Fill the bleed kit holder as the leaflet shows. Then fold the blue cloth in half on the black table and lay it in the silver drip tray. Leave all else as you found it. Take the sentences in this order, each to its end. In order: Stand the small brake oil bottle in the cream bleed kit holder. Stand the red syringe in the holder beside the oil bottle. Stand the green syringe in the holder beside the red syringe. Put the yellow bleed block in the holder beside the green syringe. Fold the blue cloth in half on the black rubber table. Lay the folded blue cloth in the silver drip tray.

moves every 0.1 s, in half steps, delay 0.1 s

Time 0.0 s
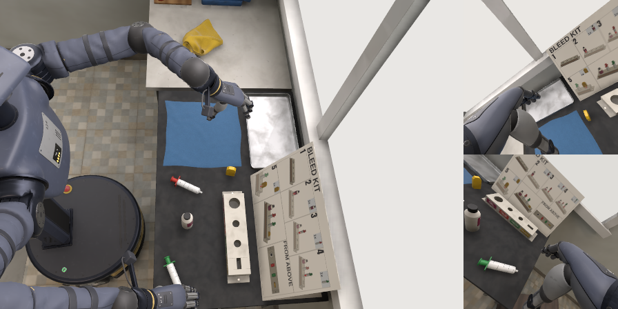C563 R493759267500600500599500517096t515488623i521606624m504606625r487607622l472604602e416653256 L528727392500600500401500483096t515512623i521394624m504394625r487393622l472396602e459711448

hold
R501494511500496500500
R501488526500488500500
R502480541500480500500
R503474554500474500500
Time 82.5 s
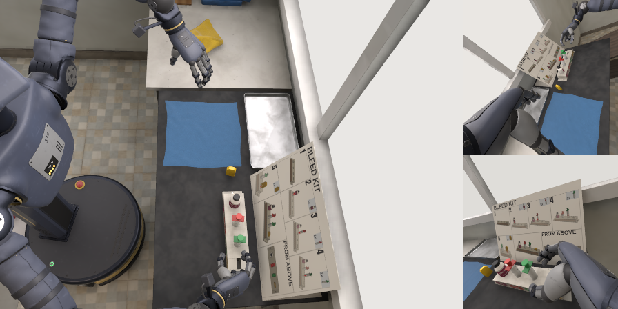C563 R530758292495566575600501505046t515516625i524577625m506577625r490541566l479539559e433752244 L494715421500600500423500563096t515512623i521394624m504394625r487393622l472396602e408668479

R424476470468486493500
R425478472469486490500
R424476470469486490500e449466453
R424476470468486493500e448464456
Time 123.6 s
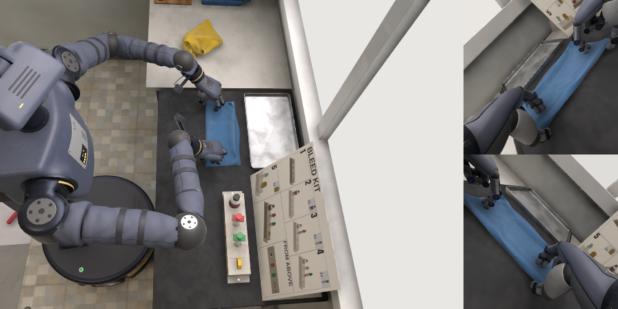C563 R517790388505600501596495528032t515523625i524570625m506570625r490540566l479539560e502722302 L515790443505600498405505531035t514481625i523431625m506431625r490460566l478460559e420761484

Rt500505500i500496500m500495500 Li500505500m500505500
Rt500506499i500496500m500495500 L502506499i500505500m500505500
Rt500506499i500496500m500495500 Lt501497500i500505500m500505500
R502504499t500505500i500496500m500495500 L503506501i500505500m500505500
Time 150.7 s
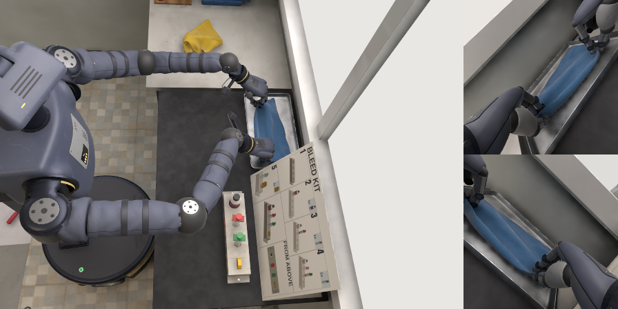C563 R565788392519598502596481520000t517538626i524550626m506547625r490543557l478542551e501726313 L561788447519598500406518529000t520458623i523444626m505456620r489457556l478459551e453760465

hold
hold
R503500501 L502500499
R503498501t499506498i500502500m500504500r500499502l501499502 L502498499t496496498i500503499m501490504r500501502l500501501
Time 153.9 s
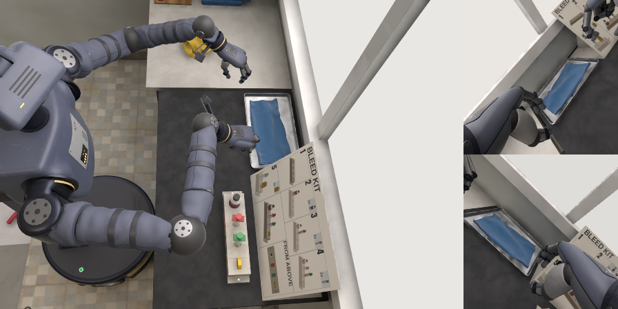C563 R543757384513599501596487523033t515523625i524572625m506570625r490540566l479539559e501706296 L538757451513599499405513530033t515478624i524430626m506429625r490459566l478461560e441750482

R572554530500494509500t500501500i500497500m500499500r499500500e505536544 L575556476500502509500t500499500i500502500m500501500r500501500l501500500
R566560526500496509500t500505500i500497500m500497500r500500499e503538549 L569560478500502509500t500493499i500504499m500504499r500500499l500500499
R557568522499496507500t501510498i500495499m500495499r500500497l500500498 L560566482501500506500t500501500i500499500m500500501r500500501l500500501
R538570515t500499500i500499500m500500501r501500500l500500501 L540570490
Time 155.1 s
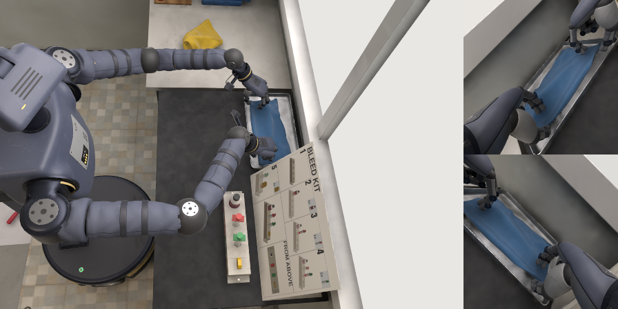C563 R563786391505600501596495527030t515525624i524569625m506570625r490540566l478539560e502724312 L558785445505600498405505531030t515476625i524431625m506431626r490459566l478461559e457756465

hold
R502502499 L502504499
R504510500500498500500 L502514499
R505512502 L504520498
R507508501 L504518500
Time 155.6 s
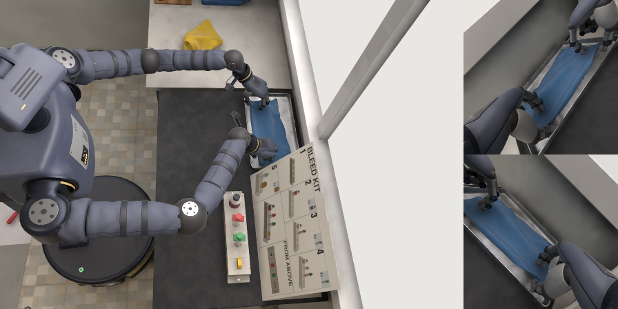C563 R563787391505600501596495528030t515525624i524570625m506570625r490540566l478539560e502724312 L558787445505600498405505531030t515476625i524431625m506431626r490459566l478461559e457756464

R504506500 L504516500
R502506499 L503514501
R503506501
hold
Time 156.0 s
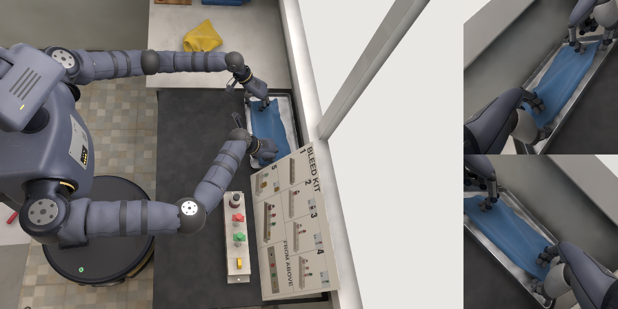C563 R564788391505600501596495528030t515525624i524570625m506570625r490540566l478539560e502725313 L559789445505600498405505531031t515476625i524431625m506431626r490459566l478461559e457757463

R503504501
L500512500
Lt499498499
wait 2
R504502500t500505500i500496500m500495500 L503510501t500495500i500504500m500506499
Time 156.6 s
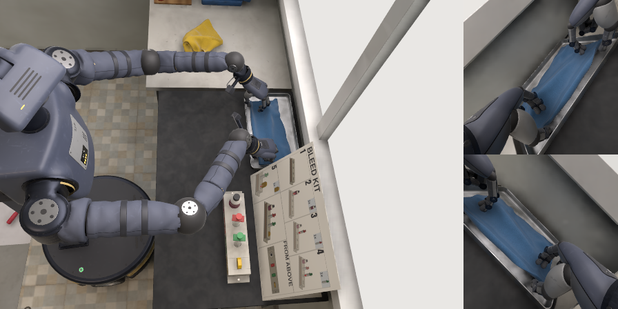C563 R564789391505600501596495528030t515525624i524570625m506570625r490540566l478539560e501726313 L559789445505600498405505531031t515477624i524431625m506431626r490459566l478461559e458756463

R507502501 L506508499t500496500
R506502504i500496500m500494500 L508508498
R506502504t500504500i500496500m500494500 L506508499t500496500i500504500m500505500
R507502501i500496500m500494500 L505508497t500496500i500504500
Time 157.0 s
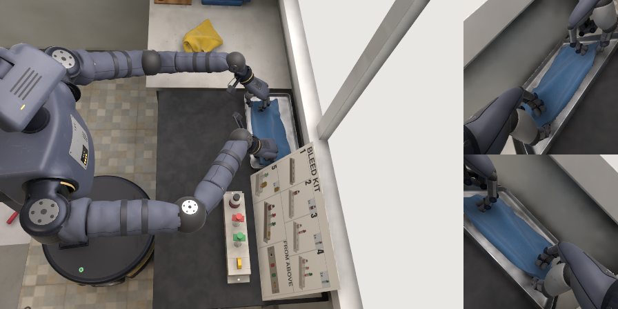C563 R565789392505600501596495528020t515529624i524565625m506564626r490540566l478539560e501726314 L560789445505600498405505531025t515475624i524435625m506437625r490459566l478461559e458756462

R507502501t500504500i500496500m500494500 L505508497t500495500i500504500m500504500
R506502504t500504500i500496500m500494499 L505508497t500495500i500504500m500505500
R506502504t500504500i500496500m500494499 L506508499t500494500i500504500
R507502501t500504500i500496500m500494500 L506508499t500494500i500504500m500504500
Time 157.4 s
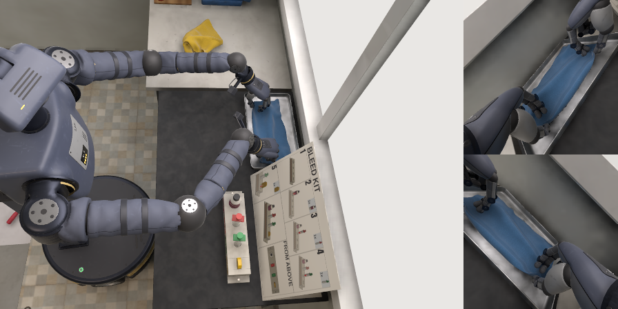C563 R566789392505600501596495528010t515533624i524560625m506557625r490540566l478539560e501726315 L561789444505600498405505531016t515472625i524440625m506442625r490459566l478461559e459756462

R507502501t500505500i500496500 L506508499t500494500i500504500m500505500
Rt500505500i500495500m500495500 Lt500494500i500504500
Rt500505500i500495500m500494500 Lt500493499i500504500m500505500
Rt500506500i500495500 Lt500493499i500505500m500505500
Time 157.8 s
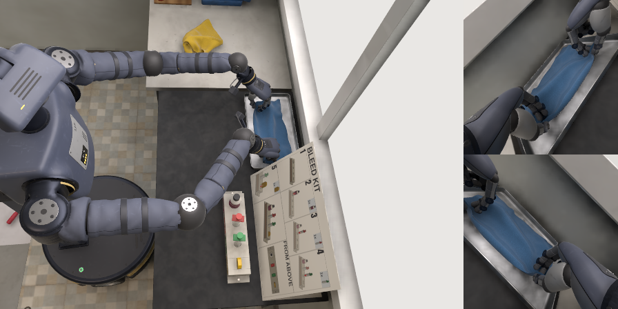C563 R567789392505600501596495528002t515537625i524556626m507552626r490540566l478539560e501726316 L562789444505600498405505531007t515468625i524445625m506447625r490459566l478461559e460755461

Rt500507500i500494500 Lt500493499i500505500m500505500
Rt500503499i500494500m499498499 L502508499t500494500i500505500m500505500
Ri499493498m499498498 Lt500493500i500505499
Rt500513496i498495498m499492496r500500499l501500499 Lt500493498i499503499m500504498
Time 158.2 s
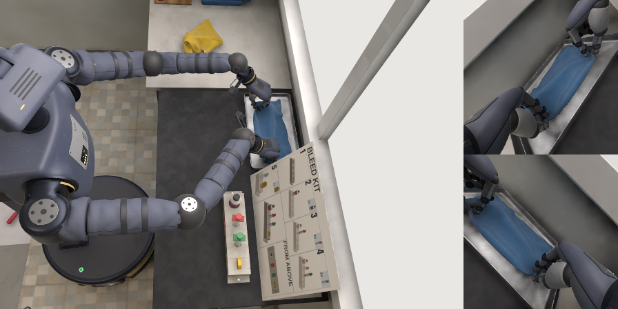C563 R567788392505600501596495528000t515536626i525550626m506551627r490540566l478539560e501726316 L562789444505600498405506531000t515465626i525449626m507451627r490459566l478461559e460755461

Rt501520494i497494498m499490495r500500497l501500497 Lt501484495i498507497m499508496r500500497l501500498
Rt502525491i497492496m499487494 Lt502478492i496510496m498510494
Rr500500497 Lt502477492i497510496m498511494r500500497l501499497
Rr500500497l501500497 Lr500500497
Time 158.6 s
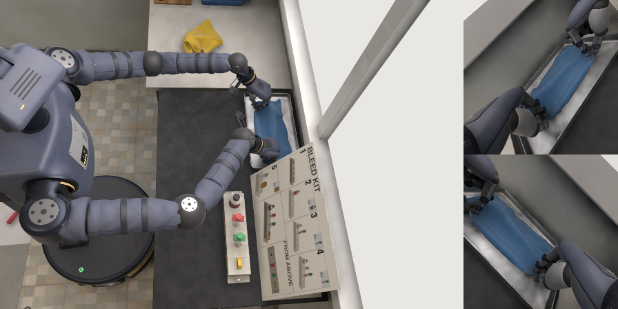C563 R567788392505600501596495528000t514538625i524549625m504550627r490540563l479539557e501726316 L562789444505600498405505531000t515463625i524450625m505452626r490460564l479461558e460755461

Ll501500498
Rm502489494r500500497 Lr500500497l500500498
Rr500500497l500500498 Lr500500497l500500498
R502502499l500500498 Ll500500498
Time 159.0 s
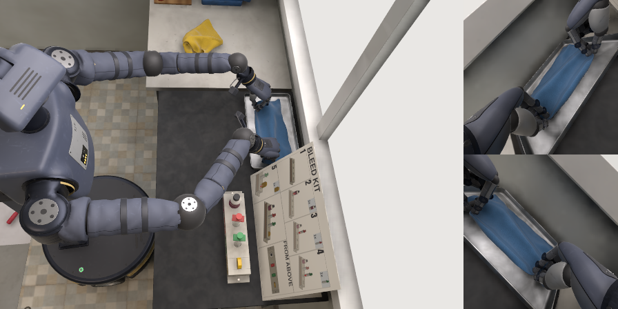C563 R567788392505600501596495528000t514540625i524548624m502549626r490540560l479539555e501726316 L562789444505600498405505531000t515463625i525451625m504453625r490460561l479460555e460755461

R502500499t503521492r500501498l500500498 L501504502r500499497l500499498
R502498499r500501498l500501498 L501502502l500499498
R503496501 L500500500r500499498l500499498
R504490500500502496500r499501499 L503492501501500497500r500499498
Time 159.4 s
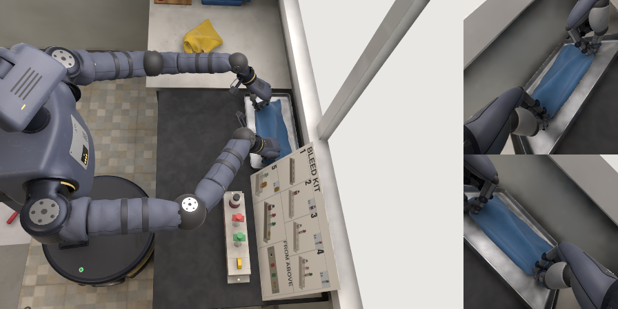C563 R567788392505600501596495528000t514542625i524548624m502549626r491540557l479540552e501726316 L563789444505600498405505531000t515462625i525452625m504453625r490459558l478459552e460755461

R507480501500502491500l500501499 L510480502501502493500l500499499
R511468499501502488500i498494498r499502499 L514466502501502488500r500499499
R512458501501502488500l500501499 L516458501500502487500r500499499
R512458501502502490500 L514460502501502488500
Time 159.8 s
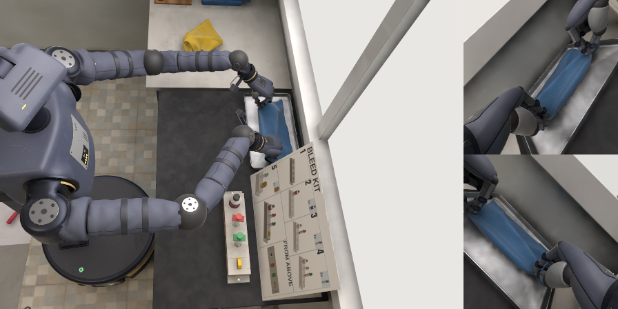C563 R570781392512599502596488526000t515546623i524549625m502548626r490542556l478541551e502723315 L566782444512599499406512532000t515461625i525451625m504453625r490458556l478458551e461754461

R508468503502500490500 L510470502501502493500
R504482500 L507480501500500496500
R502490499 L504490500500500496500
R502494499499502498500 L502496499
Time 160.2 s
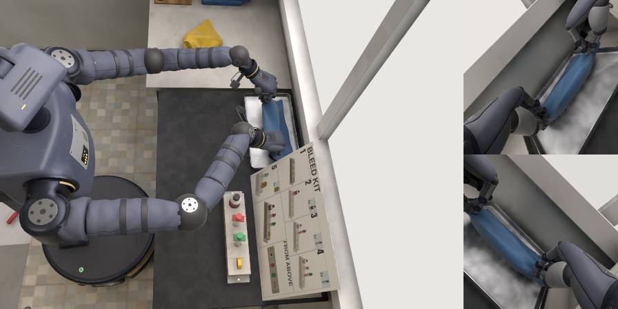C563 R571777393517599502595483526000t515546623i524549625m502548626r490542556l478542551e502722314 L568777445516599499407516533000t515461625i525451625m504453625r490457556l478458551e461752462

hold
R500500500500500500500
hold
hold
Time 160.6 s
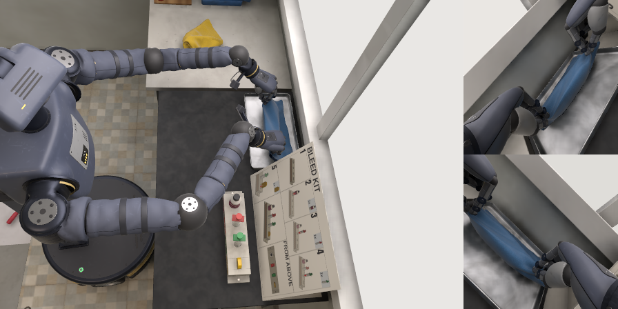C563 R571776393517598502595483526000t515546623i524549625m502548626r490542556l478542551e502721314 L568777445517599499407516533000t515461625i525451625m504453625r490457556l478458551e461753462

R505492502501500497500e500490504 L506490499501500497500
R516476501500500491500 L516474501501500493500
R523462502500500487500 L523462502500500487500
R528458502502500486500 L527458501501500484500
